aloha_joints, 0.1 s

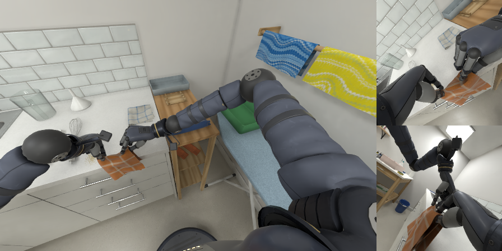R joints 96 22 -128 93 55 34 32, 481 107 994, 0 71 -71, 1 71 71, 0, tips 15 38 125, 17 52 126, 7 45 63, -10 43 56, -22 42 51. L joints 54 49 -53 128 44 -94 61, 485 182 998, -3 0 -100, -100 1 3, 0, tips 13 -37 125, 17 -52 126, 6 -45 63, -10 -43 56, -22 -42 51. Torso joints 718. Base. Head -20 46. Camera 126 -27 1431, 66 -24 -72, -34 -94 0
[0.949, 0.860, -0.929, 2.229, 0.768, -1.643, 1.067, 0.00, 0.013, -0.037, 0.125, 0.017, -0.052, 0.126, 0.006, -0.045, 0.063, -0.010, -0.043, 0.056, -0.022, -0.042, 0.051, 1.676, 0.377, -2.235, 1.629, 0.956, 0.592, 0.553, 0.00, 0.015, 0.038, 0.125, 0.017, 0.052, 0.126, 0.007, 0.045, 0.063, -0.010, 0.043, 0.056, -0.022, 0.042, 0.051, 0.718, 0.000, 0.000, 0.000, -0.350, 0.797]

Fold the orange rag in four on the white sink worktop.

[0.950, 0.845, -0.934, 2.184, 0.752, -1.614, 1.044, 0.00, 0.018, -0.064, 0.115, 0.021, -0.027, 0.115, 0.006, -0.045, 0.063, -0.011, -0.043, 0.056, -0.022, -0.042, 0.051, 1.674, 0.352, -2.251, 1.566, 0.934, 0.630, 0.595, 0.00, 0.017, 0.065, 0.114, 0.021, 0.027, 0.114, 0.007, 0.045, 0.063, -0.010, 0.043, 0.056, -0.021, 0.042, 0.051, 0.718, 0.000, 0.000, 0.000, -0.350, 0.797]
